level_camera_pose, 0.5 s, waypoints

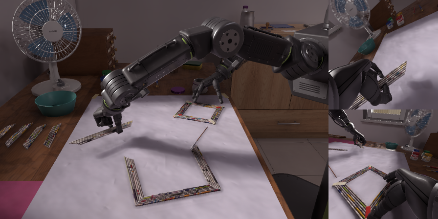R 164 442 1005, -8 83 -55, -99 -2 12, 81, tips 13 -10 103, 18 89 104, 3 90 105, -10 90 102, -24 88 86. L -156 428 753, 6 100 6, 67 0 -74, 12, tips 14 -21 91, 15 -55 91, 6 -38 53, -8 -35 47, -19 -35 43. Camera 1217, 0 43 90, 100 1 0
R541611501492583445401498512081t500500500i500500500m500500500r500500500l500500500 L461607438506600506567500426012t500500500i500500500m500500500r500500500l500500500

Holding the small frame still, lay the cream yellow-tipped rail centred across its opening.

R541611501493583444401500512081r496495501 L468606442507600505560500420000t501497498i501504499
